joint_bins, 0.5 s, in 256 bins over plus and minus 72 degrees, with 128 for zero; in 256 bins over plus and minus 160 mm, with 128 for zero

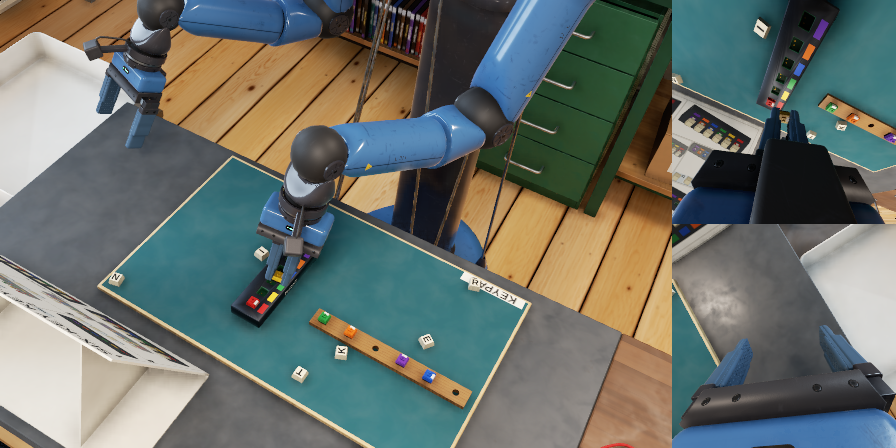R joints 30 -7 120 3 -85 170, 434 -406 96, 43 -18 -89, -34 -94 3, 94. L joints -24 17 93 0 -95 -142, 547 5 97, 24 -11 -96, -22 96 -16, 14. Torso joints 725. Base. Camera 1120 386 1015, -58 -30 -76, -52 85 6

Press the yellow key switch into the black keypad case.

128 128 128 128 128 128 255 124 146 94 127 121 110 0 128 128 128 128
